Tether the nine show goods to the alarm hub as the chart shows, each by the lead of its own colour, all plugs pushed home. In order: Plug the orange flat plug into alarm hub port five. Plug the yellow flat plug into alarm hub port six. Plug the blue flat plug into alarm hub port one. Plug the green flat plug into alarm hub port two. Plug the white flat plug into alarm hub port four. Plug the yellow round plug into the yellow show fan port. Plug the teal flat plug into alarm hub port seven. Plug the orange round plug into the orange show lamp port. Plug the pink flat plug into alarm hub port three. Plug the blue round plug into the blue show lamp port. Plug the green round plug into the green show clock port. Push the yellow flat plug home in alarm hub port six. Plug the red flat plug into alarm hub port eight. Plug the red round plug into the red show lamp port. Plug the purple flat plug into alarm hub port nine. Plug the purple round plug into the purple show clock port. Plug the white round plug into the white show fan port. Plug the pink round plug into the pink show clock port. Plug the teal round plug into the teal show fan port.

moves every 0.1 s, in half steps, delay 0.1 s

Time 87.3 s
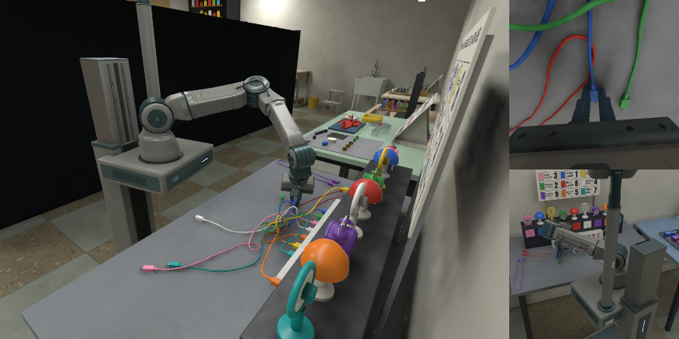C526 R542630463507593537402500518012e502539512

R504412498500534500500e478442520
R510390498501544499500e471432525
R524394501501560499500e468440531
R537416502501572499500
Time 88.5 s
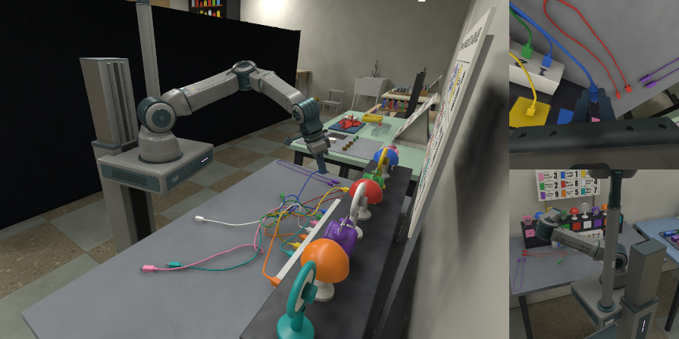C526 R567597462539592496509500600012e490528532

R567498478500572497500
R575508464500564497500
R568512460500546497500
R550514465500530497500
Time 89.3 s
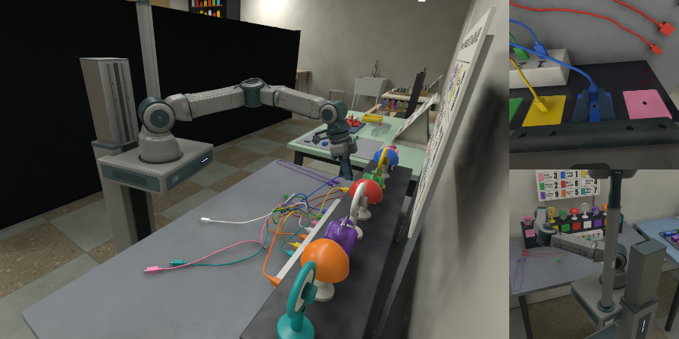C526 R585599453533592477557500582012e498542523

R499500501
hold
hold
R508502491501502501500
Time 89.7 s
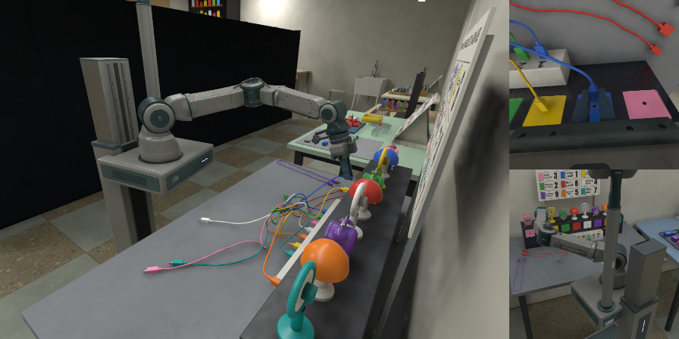C526 R584599453533592477556500583012e498542524

R514502485
R516502483
R515500487
R519500488
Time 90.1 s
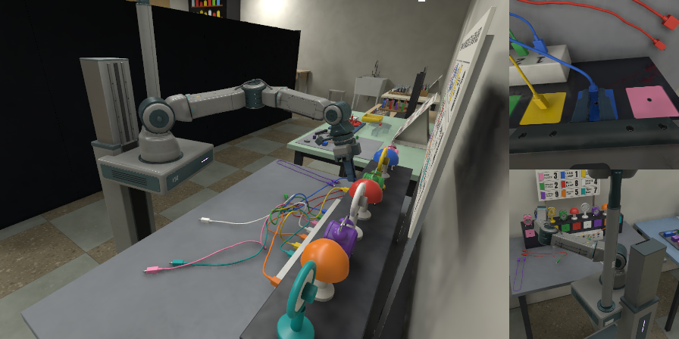C526 R587600451532592478557500582012e500543519

R524502484
R519502485
hold
R506502497
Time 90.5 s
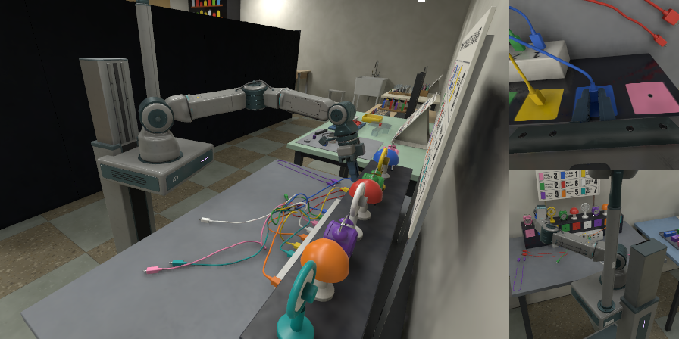C526 R589600450531593478557500582012e502543516

R499502501
hold
R497500500
hold
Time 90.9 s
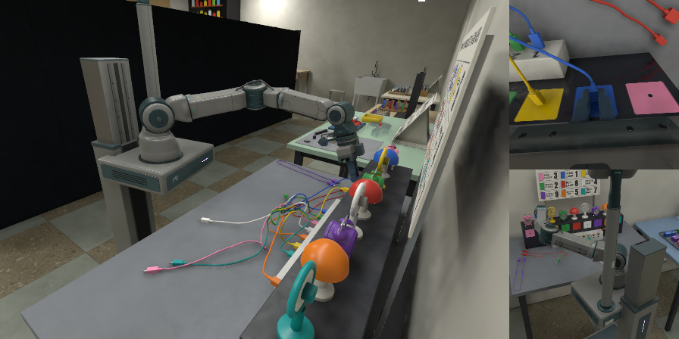C526 R589600450533592478557500582012e501543517

hold
R499502499500502500515
R499502499500502500514
hold
hold
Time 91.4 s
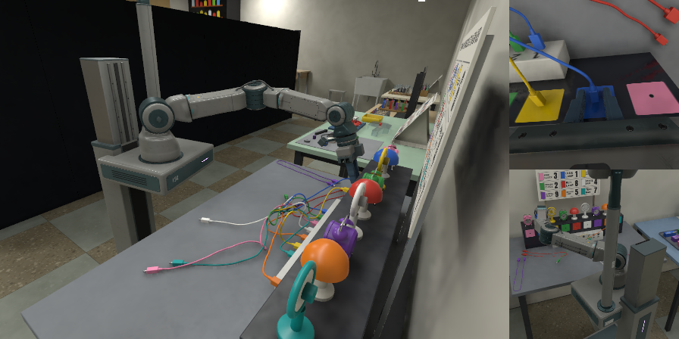C526 R589600450532592478558500582026e501543517

R493488504500494500500
R486470512500486500500
R469454521501470501500
R453452530500448503500e474440530
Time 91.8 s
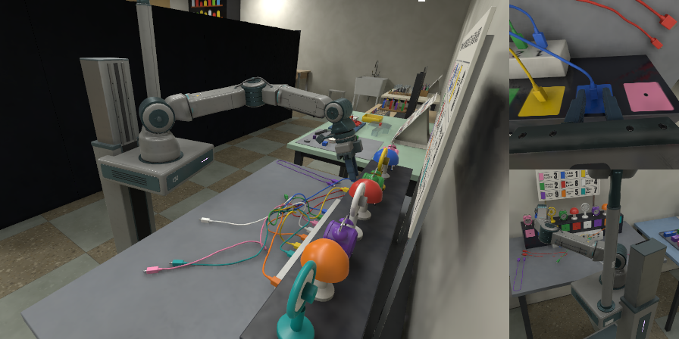C526 R586595452535592481548500588026e499538520

R443468531500432503500e472440526
R441496527500424503500
R443520523500422503500
R443528523500422503500
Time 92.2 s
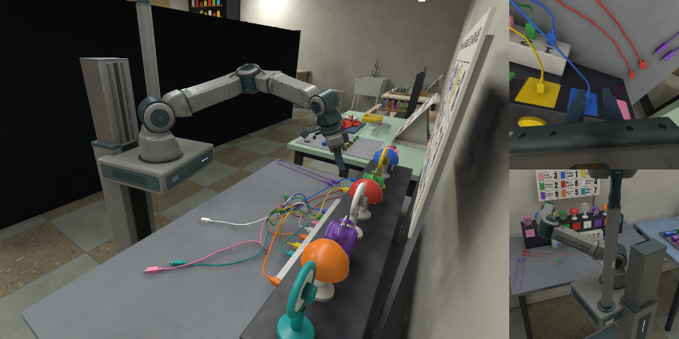C526 R575592457539592498505500600026e495528523

R441526524500422503500e495474485
R440526523500422503500e499482483
R438526522500422503500e502488480
R438528522500422503500e502490480
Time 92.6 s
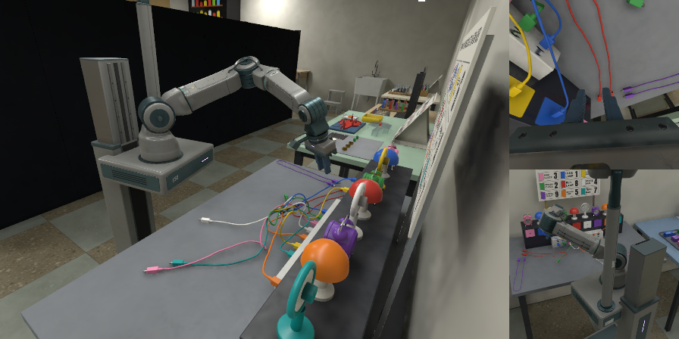C526 R561598463532593521445500583026e493521520

R438526522501422501500e504494481
R437526520501422501500e505498486
R434526520500420503500e504502490
R435528519499420501500e503504494
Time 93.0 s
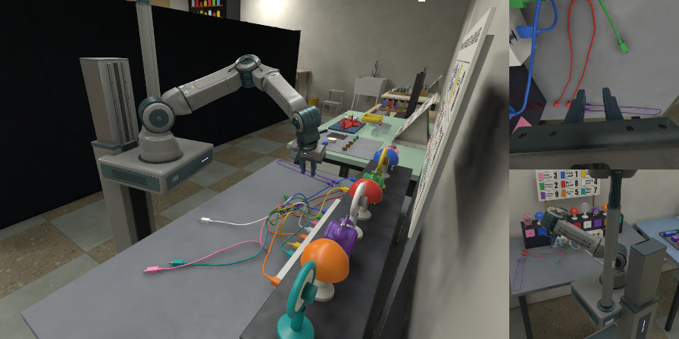C526 R550603467518592534412500547026e494521517

R440536517499422501500e506512497
R444552513500424503500e511524500
R458562510500436503500e516534501
R476562505500456500500e516536498
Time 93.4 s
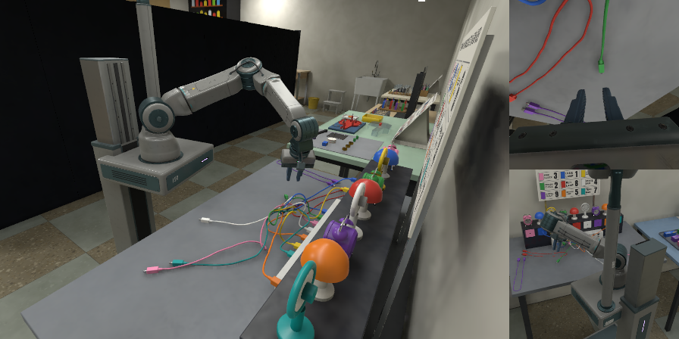C526 R538612470497593537400500493026e495523517

R489546503500476500500
R496522499
R500504500500498500500
hold
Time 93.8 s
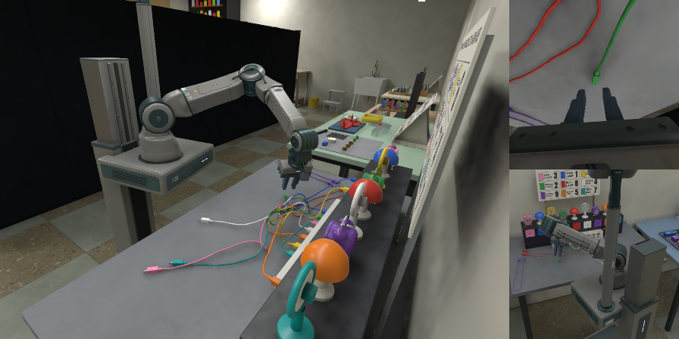C526 R536620470492593536402500478026e497529516

hold
R497510500497512500500
R494524503493524499500
R493540504493528499500
R493548504493524499500
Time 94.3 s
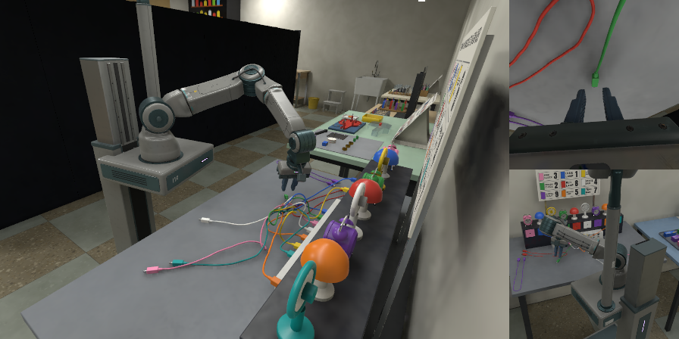C526 R535622471495594535401500486026e497529518

R497542500496514499500
R500526500
R500512500e503514503
hold
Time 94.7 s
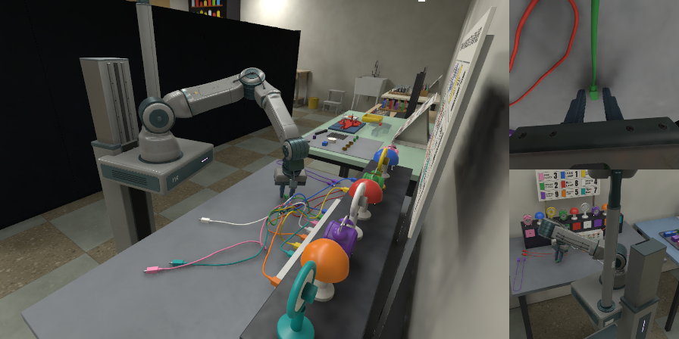C526 R534631471499595533400500497026e498533520

hold
R500500500500500500474
R500500500
hold
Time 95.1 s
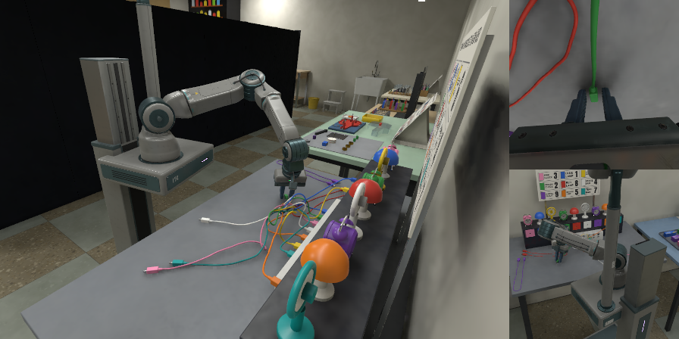C526 R534631471499595532400500497011e498534520

hold
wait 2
R501476501506508500500
R501446501514516500500
R501410501521524498500
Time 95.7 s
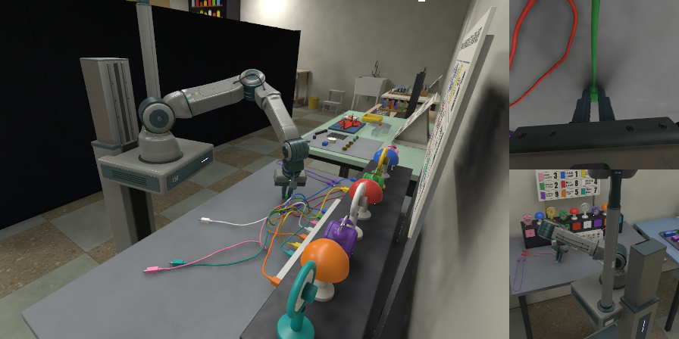C526 R535628472501594535400500501011e497530518

R506388500525534496500e481426471
R514386485524552495500e478428471
R519406465520566494500e478438471
R522438444513574495500e484458476
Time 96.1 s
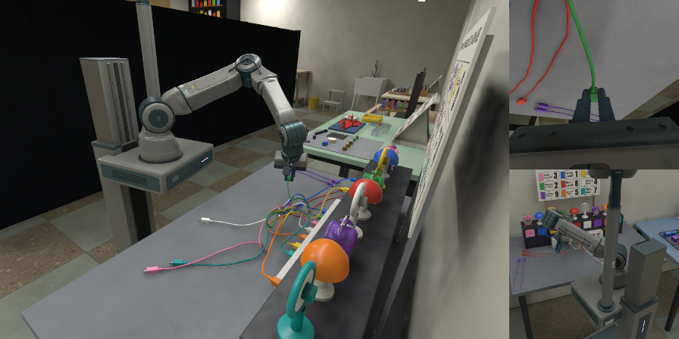C526 R536608471512588547403501525011e494518514

R525464433506578497500e491478486
R528478427501578499500e494488497
R526482423499578499500e496494504
R523482423497580500500e495498511
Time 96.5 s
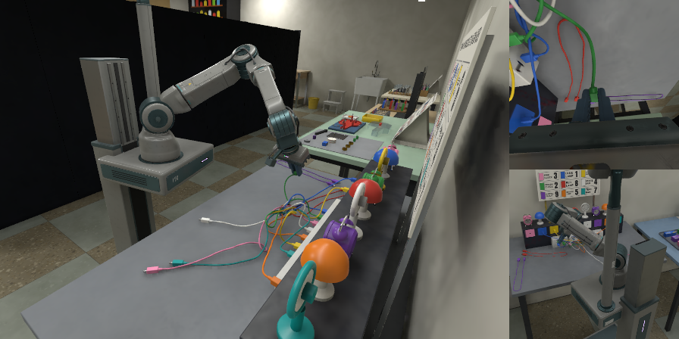C526 R541599458538584538430500572011e492512511

R523482423499580499500e496500516
R522482424499580499500e499506518
R520482420499580499500e501512520
R522484422499578499500e505520518
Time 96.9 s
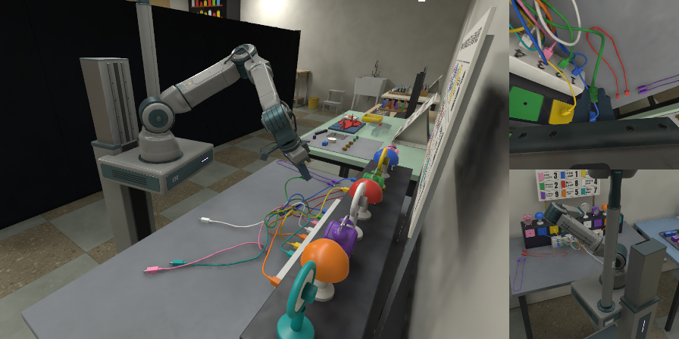C526 R546595442552584510481500598011e491512513

R523488423499576499500e510528515
R534506423497572500500e523546505
R544524427497564500500e532562492
R546536442499546499500e533562482
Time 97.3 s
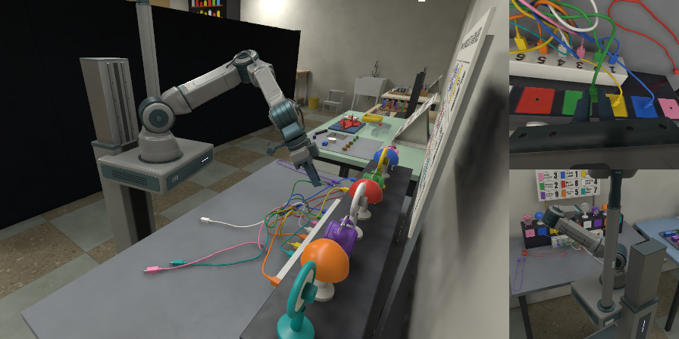C526 R551593425550585481535500594011e493518515

R538536462499526499500
R521522481500512500500
hold
R500502500500500500500
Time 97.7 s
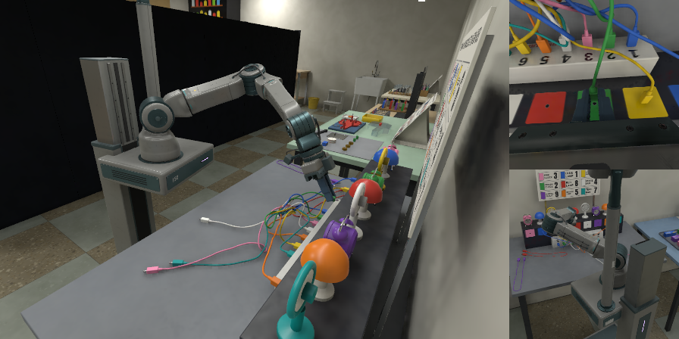C526 R559600416544584470556500583011e499528512

hold
R501502499
R507502493500500500500
R514502488500502500500
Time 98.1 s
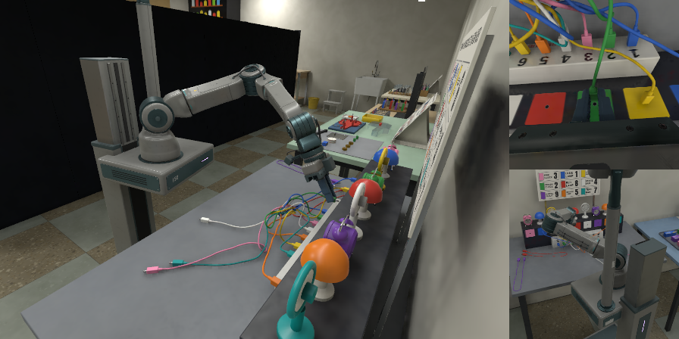C526 R560600416544584470557500582011e499528511

R517502488
R517502488
R518500487
R522500485
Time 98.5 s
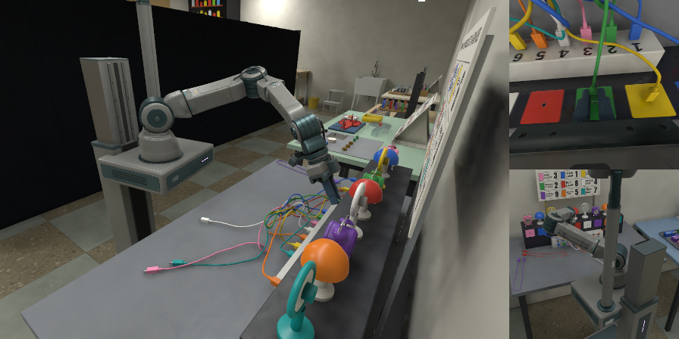C526 R562600414544585469557500582011e500530509

R518500487
hold
R504500498
R497500503
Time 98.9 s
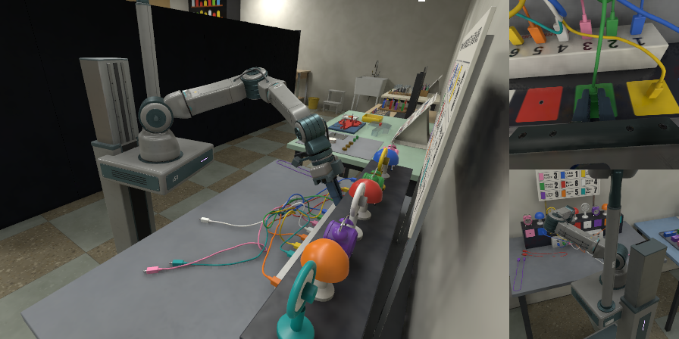C526 R564600412543585470557500582011e501531506

R496500504
hold
R496500502500500500500
hold
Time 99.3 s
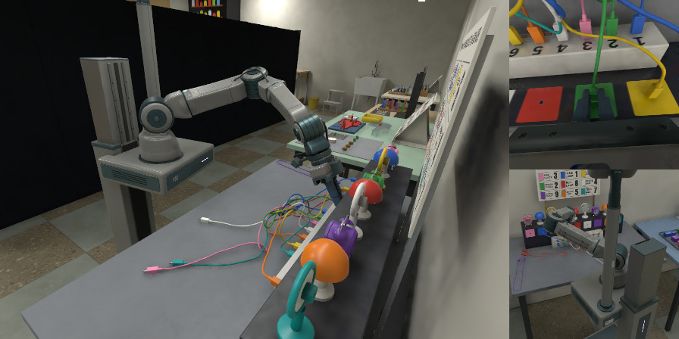C526 R564600412544584469557500582011e501530507

R497500503
R497500503501500501514
R496500502501500501509
hold
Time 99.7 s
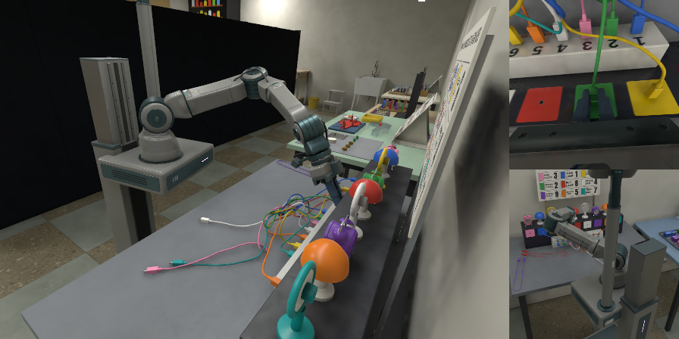C526 R564601413544584469557500582023e501530507

hold
R499500501
R497500503
R494498503
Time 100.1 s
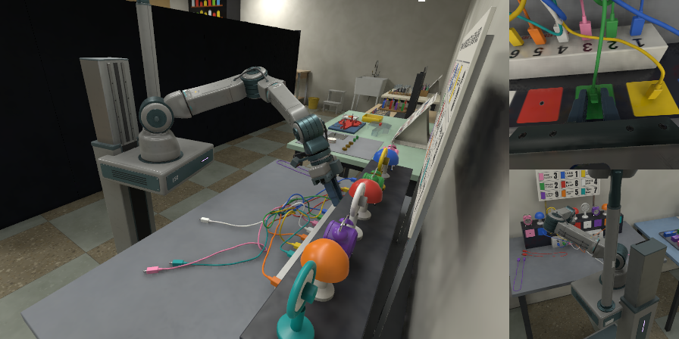C526 R564600413544584469557500582020e500530508

hold
R499500501
hold
R499500501500500500480
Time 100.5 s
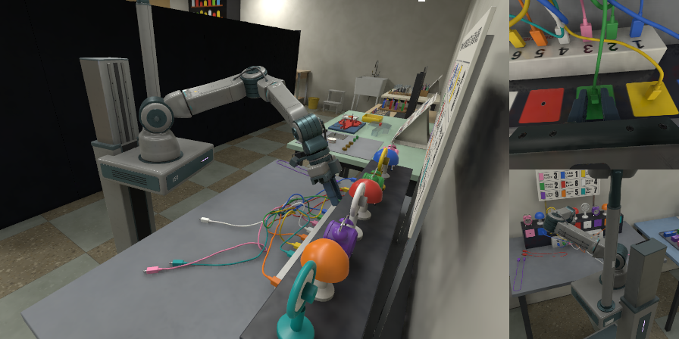C526 R563600413544584469557500582020e500529508

hold
hold
hold
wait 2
R507498496506500508500e508510480
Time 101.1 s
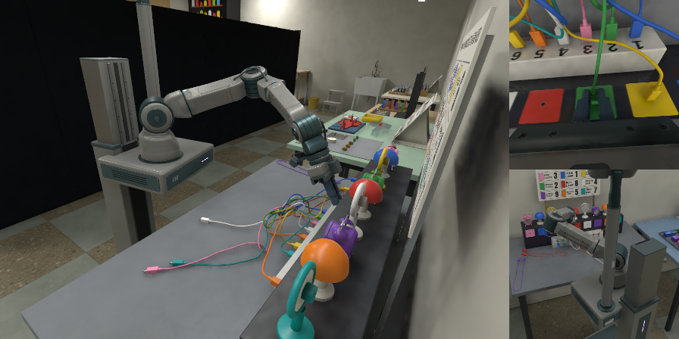C526 R563600413544584469557500582011e500529508

R514496491512500517500e513516463
R517498488509500514500e510512466
R518500487
R518500487
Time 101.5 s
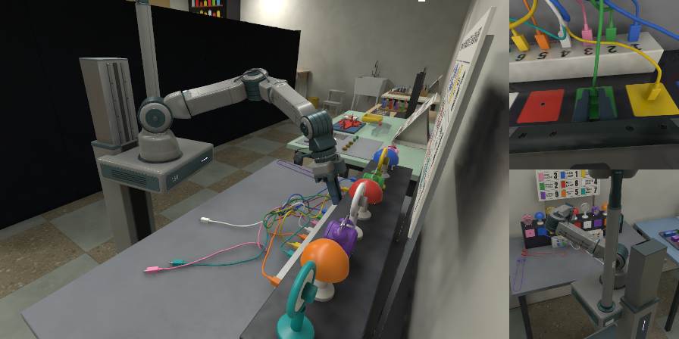C526 R563600413535590475557500582011e502531504

R515498490
R508498494
R501498499
R500498500
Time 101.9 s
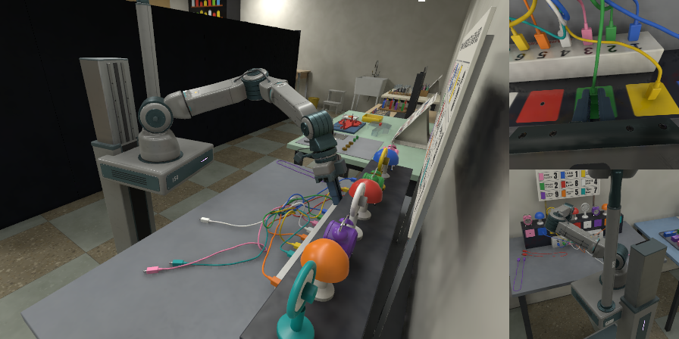C526 R563600413536590475557500582011e502531504

hold
hold
R507498496496500493500
R511500491494500489500
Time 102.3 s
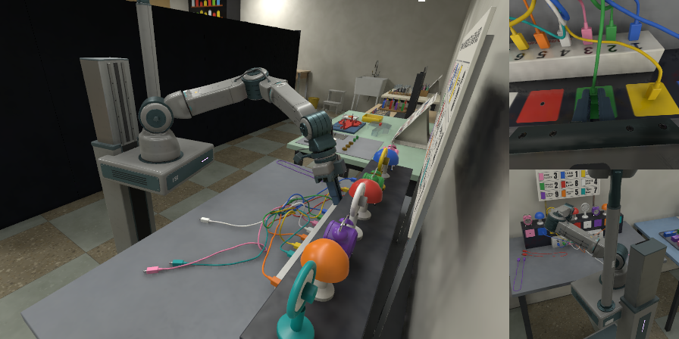C526 R563600413536590474557500582011e501531504

R515500490493500490500
R517498488
hold
R514498491
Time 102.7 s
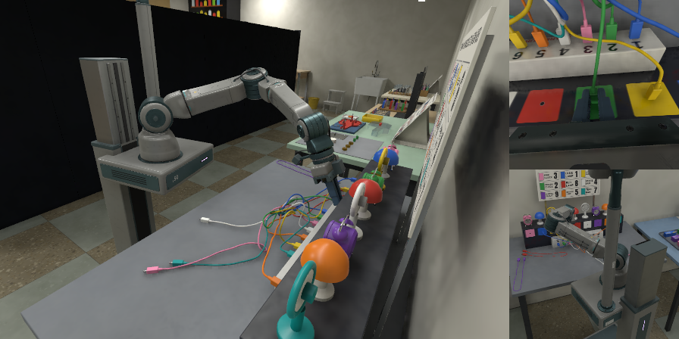C526 R564600413539588472557500582011e501531505

R507498496
R499498501
R497498503
hold
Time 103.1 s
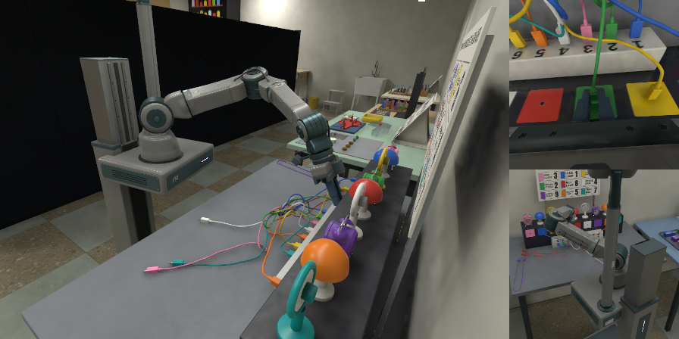C526 R564600413540587472557500582011e501530506

hold
R497498500500500500515
R499498501
hold
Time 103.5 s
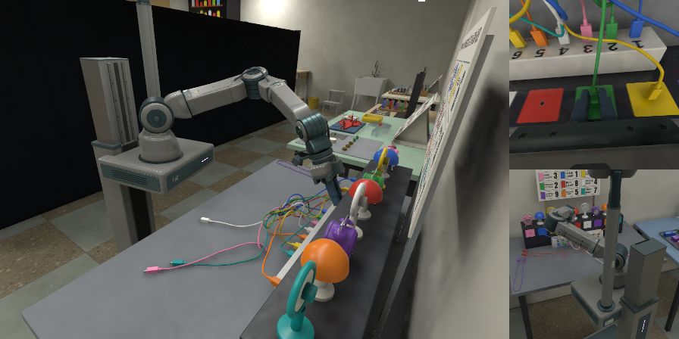C526 R563600413541587471557500582026e501530506

hold
R497498500
R485484508
R466468515
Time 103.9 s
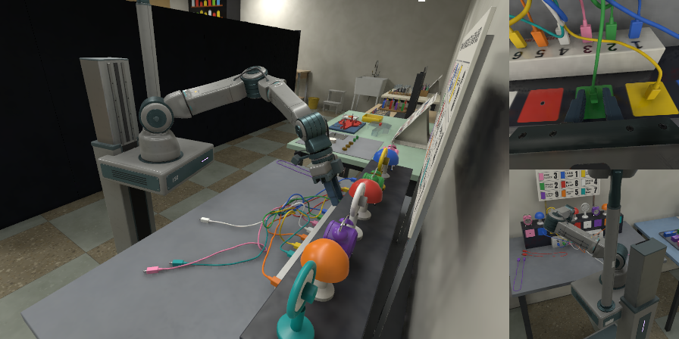C526 R563600413541587471557500582026e501530507

R442458506504500504500e483464515
R420462483509500511500
R408482446512500517500
R406502422513498521500
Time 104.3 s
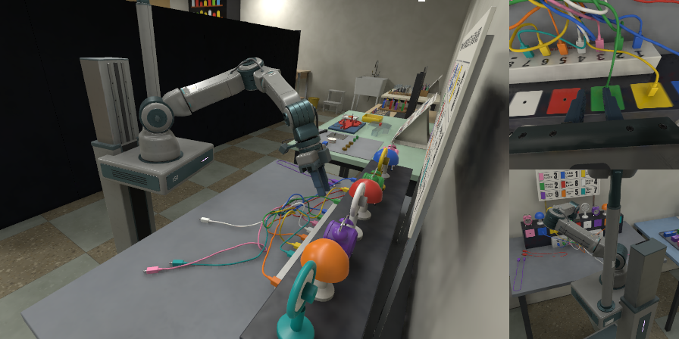C526 R547592411535590476557500582026e497521506

R413528418516498524500
R429548427516500524500e518528407
R456572450513500521500e522550427
R484586474512500517500e521558448
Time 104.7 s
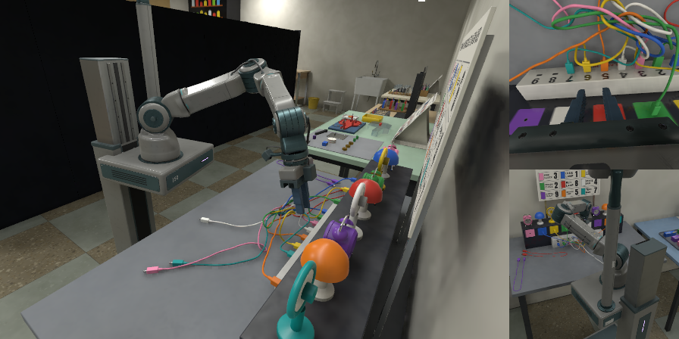C526 R533602396520597486556500583026e501525487

R500580489509500511500
R504564496504500507500
R501536499
hold
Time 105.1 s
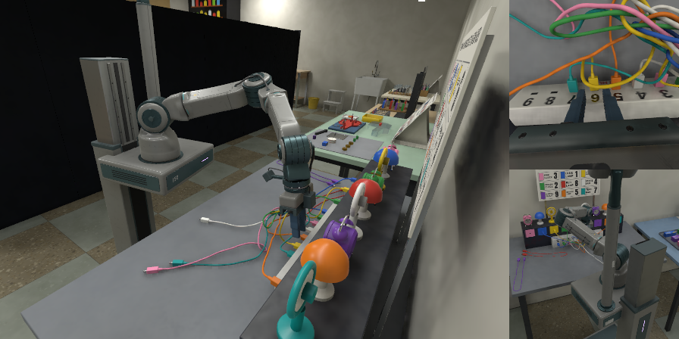C526 R533614394515598490556500583026e504533482

R499500499500500500500
hold
R500502500
R503514497
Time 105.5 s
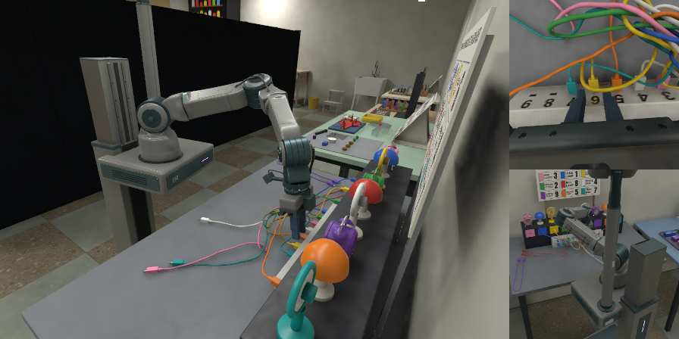C526 R533615394515598490556500583026e504534482

R505528494
R505536494
R504534496
R501528499
